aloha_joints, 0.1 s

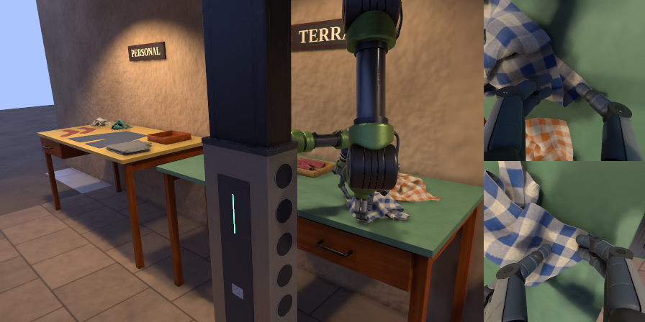R joints -35 -29 106 -50 -32 -120, 365 -100 825, 32 4 -95, -94 -13 -32, 36, tips 0 -28 146, 12 25 146, -12 26 146. L joints -26 11 77 -21 -92 -78, 485 22 825, -7 -31 -95, 22 92 -31, 35, tips 0 26 146, 12 -26 147, -12 -26 147. Torso joints 730. Base. Camera -762 -663 1355, 66 70 -26, 72 -69 -4
[-0.450, 0.190, 1.341, -0.370, -1.609, -1.358, 0.28, 0.000, 0.026, 0.146, 0.012, -0.026, 0.147, -0.012, -0.026, 0.147, -0.615, -0.500, 1.851, -0.865, -0.550, -2.097, 0.29, 0.000, -0.028, 0.146, 0.012, 0.025, 0.146, -0.012, 0.026, 0.146, 0.730, 0.000, 0.000, 0.000]

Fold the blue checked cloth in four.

[-0.479, 0.182, 1.341, -0.453, -1.638, -1.334, 0.30, 0.000, 0.029, 0.146, 0.012, -0.026, 0.147, -0.012, -0.026, 0.147, -0.588, -0.490, 1.879, -0.655, -0.614, -2.298, 0.29, 0.000, -0.027, 0.145, 0.012, 0.027, 0.147, -0.012, 0.027, 0.146, 0.730, 0.000, 0.000, 0.000]
